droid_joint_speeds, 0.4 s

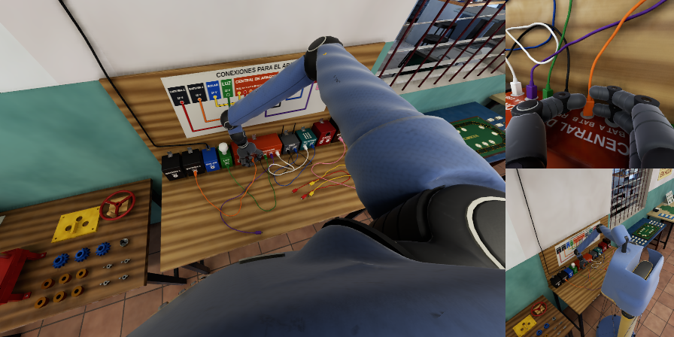R joints 90 24 -129 91 -69 -7 70, 738 -257 35, -3 -32 -95, 3 95 -32, 6, tips 0 -17 158, 15 8 160, -15 15 160. Torso joints 870. Base. Head -20 54. Camera 127 -31 875, 55 -20 -81, -34 -94 0

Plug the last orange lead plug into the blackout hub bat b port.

[0.00, 0.00, 0.00, 0.00, 0.00, 0.00, 0.00, 0.85, 0.000, -0.046, 0.017, 0.000, 0.059, 0.013, 0.000, 0.042, 0.012, 0.000, 0.000, 0.000, 0.000, 0.00, 0.00]
